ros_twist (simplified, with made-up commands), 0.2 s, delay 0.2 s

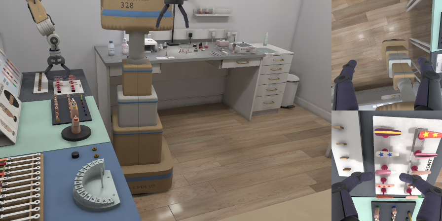R 133 -467 820, 0 1 -100, -18 98 2, 48, tips 0 -33 130, 0 32 131. L 386 135 1186, 0 0 -100, 0 -100 0, 126, tips 0 75 146, 0 -74 147. Base. Camera 1801 -176 1412, -88 19 -43, 18 98 5

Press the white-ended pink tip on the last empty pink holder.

right_twist: {linear: {x: 0.002, y: 0.000, z: -0.012}, angular: {x: 0.47, y: 0.10, z: 0.00}}
right_gripper: {position: 0.048}
right_thumb: {thumb_x: 0.000, thumb_y: 0.000, thumb_z: 0.000}
right_index: {index_x: 0.000, index_y: 0.000, index_z: 0.000}
left_twist: {linear: {x: 0.000, y: 0.000, z: 0.000}, angular: {x: 0.00, y: 0.00, z: 0.00}}
left_gripper: {position: 0.126}
left_thumb: {thumb_x: 0.000, thumb_y: 0.000, thumb_z: 0.000}
left_index: {index_x: 0.000, index_y: 0.000, index_z: 0.000}
cmd_vel: {linear: {x: 0.000, y: 0.000}, angular: {z: 0.00}}
